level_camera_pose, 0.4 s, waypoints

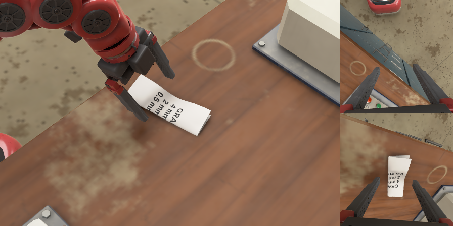R 6 667 533, 39 92 9, 49 -30 82, 78. L 42 525 867, 0 100 0, -7 0 100, 80. Camera 708, 4 80 59, 100 -5 0
R501667383539592509549470582078 L511631467500600500493500600080

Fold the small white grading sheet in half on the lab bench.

R496656391537592483552495585078
